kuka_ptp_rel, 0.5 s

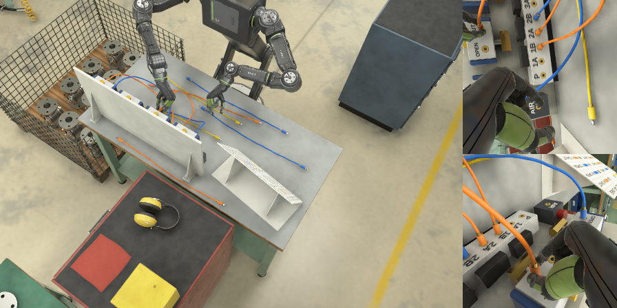R joints 97 18 -103 74 91 -39 -60, 645 2 1020, 70 -9 -71, -15 95 -27, 3, tips 15 34 124, 16 59 125, 7 45 62, -10 43 56, -22 42 51. L joints 71 52 -98 132 7 -78 32, 463 195 936, 53 52 -67, -70 71 0, 18, tips 15 -24 125, 15 -70 125, 7 -43 74, -10 -40 66, -21 -39 59. Torso joints 445. Base. Camera 1391 815 2550, -42 -23 -88, -54 84 3

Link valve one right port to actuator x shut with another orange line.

R: PTP_REL {A1 -0.27, A2 -0.27, A3 0.16, A4 -0.89, A5 -0.13, A6 0.24, A7 -0.07}
R: GRIP(0.0)
R: SET_thumb({thumb_x 0.3, thumb_y 5.5, thumb_z -2.5})
R: SET_index({index_x 1.2, index_y -5.5, index_z -2.5})
L: PTP_REL {A1 0.01, A2 -0.03, A3 0.01, A4 -0.12, A5 0.05, A6 0.10, A7 -0.02}
